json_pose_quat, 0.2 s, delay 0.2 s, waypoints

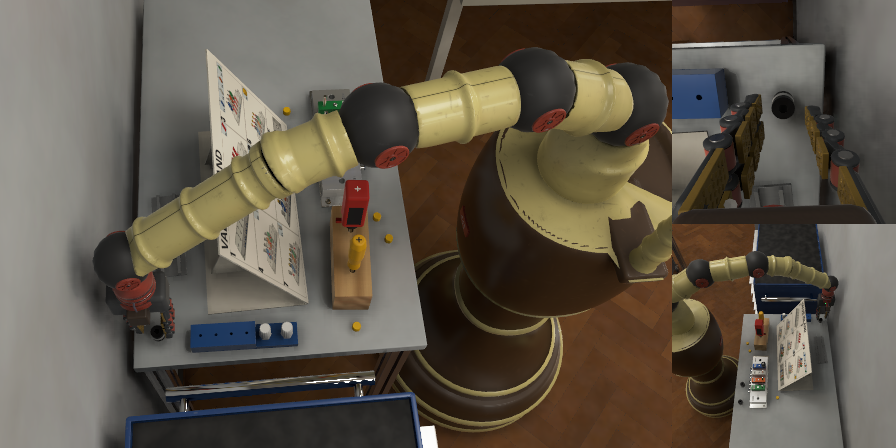R 815 176 64, 1 0 -100, 100 1 1, 38. Base. Camera 616 617 1280, -11 -45 -89, -99 10 7
{"arm": {"position": [0.815, 0.176, 0.064], "rotation": [0.003, 0.705, 0.710, 0.001], "gripper": 0.038}, "base": [0.000, 0.000, 0.000]}

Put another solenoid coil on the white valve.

{"arm": {"position": [0.815, 0.175, 0.034], "rotation": [0.000, 0.705, 0.710, 0.004]}}
